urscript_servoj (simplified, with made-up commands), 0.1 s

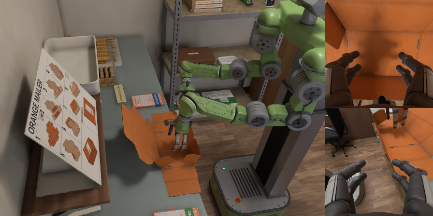R joints 29 -27 88 24 102 -131 33, 456 -178 830, 14 84 -53, 99 -17 -2, 60, tips 18 -38 147, 18 38 146, -18 41 147, -18 -39 147. L joints -15 -3 76 32 35 -115 142, 584 74 846, 21 0 -98, -1 -100 0, 90, tips 18 53 147, 18 -53 147, -18 -53 147, -18 53 147. Torso joints 642. Base. Camera 855 990 1889, -16 -74 -66, -98 19 3
right: servoj([0.5075, -0.4723, 1.5340, 0.4208, 1.7873, -2.2782, 0.5789])
right: rq_move(135)
right: set_thumb([0.018, -0.038, 0.147])
right: set_index([0.018, 0.038, 0.146])
right: set_middle([-0.018, 0.041, 0.147])
right: set_ring([-0.018, -0.039, 0.147])
left: servoj([-0.2676, -0.0501, 1.3312, 0.5568, 0.6063, -2.0023, 2.4807])
left: rq_move(74)
left: set_thumb([0.018, 0.053, 0.147])
left: set_index([0.018, -0.053, 0.147])
left: set_middle([-0.018, -0.053, 0.147])
left: set_ring([-0.018, 0.053, 0.147])
set_torso([0.642])
set_base([0.000, 0.000, 0.0000])

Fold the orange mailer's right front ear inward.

right: servoj([0.5109, -0.5937, 1.6075, 0.3975, 1.8120, -2.2944, 0.6287])
right: rq_move(143)
right: set_thumb([0.019, -0.036, 0.147])
right: set_index([0.018, 0.036, 0.146])
right: set_middle([-0.018, 0.036, 0.147])
right: set_ring([-0.018, -0.036, 0.147])
left: servoj([-0.2755, -0.0542, 1.2317, 0.5993, 0.5584, -1.9085, 2.4428])
left: rq_move(53)
left: set_thumb([0.018, 0.058, 0.147])
left: set_index([0.018, -0.058, 0.147])
left: set_middle([-0.018, -0.058, 0.146])
left: set_ring([-0.018, 0.058, 0.147])
set_base([0.000, 0.000, -0.0001])
